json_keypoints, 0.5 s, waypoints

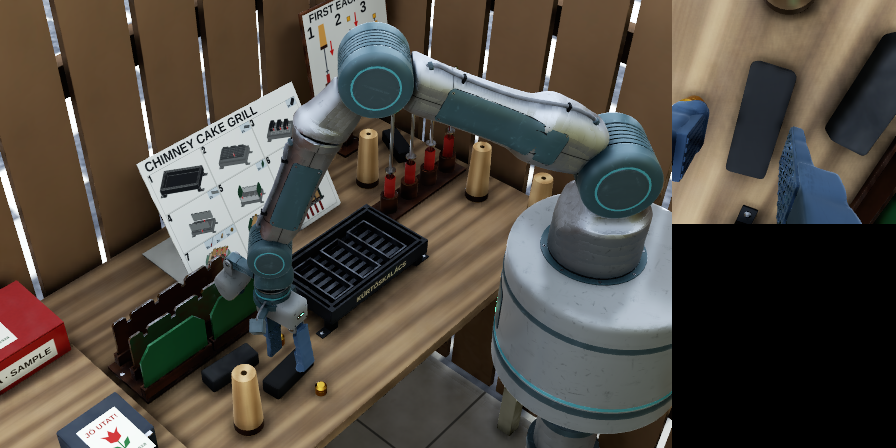R 527 204 68, 0 -1 -100, 97 -24 0, 56. Base. Camera -3 1202 1325, 29 -70 -65, -92 -38 0
{"arm": {"points": [527.2, 205.3, 188.3, 490.6, 213.5, 68.1, 564.0, 195.3, 68.4]}, "base": [0.0, 0.0, 0.000]}

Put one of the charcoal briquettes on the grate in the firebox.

{"arm": {"points": [525.3, 203.4, 148.3, 488.5, 212.7, 28.3, 562.0, 194.7, 28.3]}}
